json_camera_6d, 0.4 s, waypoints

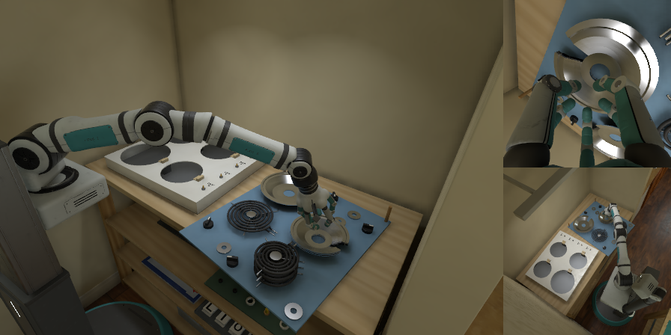R 229 172 1007, 37 73 58, -54 -34 77, 41, tips 0 -29 147, 27 -9 147, 16 23 147, -17 23 147, -27 -9 146. Base. Camera 761, 2 -86 -51
{"arm": {"position": [0.229, 0.172, 1.007], "rotation": [-0.758, 0.593, -0.271, -0.539, -0.337, 0.772], "gripper": 0.041, "thumb": [0.000, -0.029, 0.147], "index": [0.027, -0.009, 0.147], "middle": [0.016, 0.023, 0.147], "ring": [-0.017, 0.023, 0.147], "little": [-0.027, -0.009, 0.146]}, "base": [0.000, 0.000, 0.000]}

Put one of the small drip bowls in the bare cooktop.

{"arm": {"position": [0.245, 0.196, 0.997], "rotation": [-0.698, 0.633, -0.336, -0.605, -0.268, 0.750], "gripper": 0.041, "thumb": [0.000, -0.029, 0.146], "index": [0.028, -0.009, 0.147], "middle": [0.017, 0.024, 0.146], "ring": [-0.017, 0.023, 0.147], "little": [-0.028, -0.009, 0.146]}, "base": [0.000, 0.000, 0.000]}
